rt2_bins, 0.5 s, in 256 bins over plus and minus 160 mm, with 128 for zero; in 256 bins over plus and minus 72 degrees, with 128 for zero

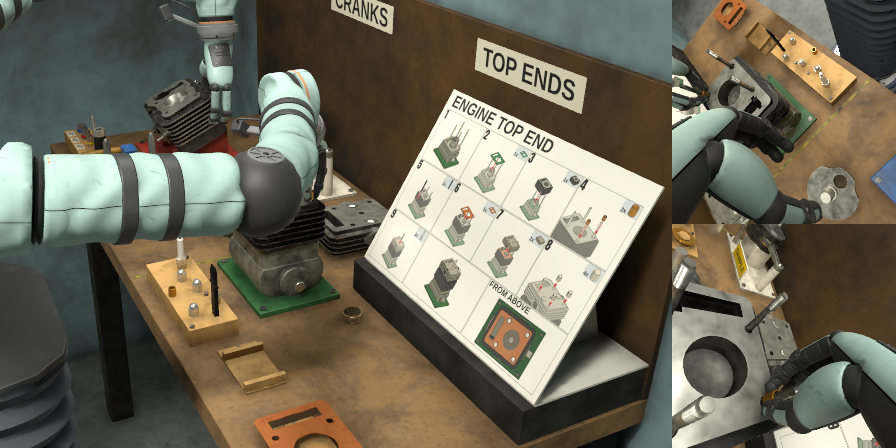R 588 68 956, 0 -1 -100, 77 64 0, 4, tips 13 31 104, 20 48 105, 6 48 105. L 517 305 1032, -2 44 -90, 2 90 44, 48, tips 13 -9 105, 20 -70 105, 5 -70 105. Base. Camera 71 -991 1477, 42 79 -44, 89 -46 2

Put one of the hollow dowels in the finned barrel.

0 128 127 124 128 128 128 255 129 129 127 128 128 128 128 128 128 128 128 128 128 128 128 103 128 128 128 128 128 128 128 128 128 128 128 128
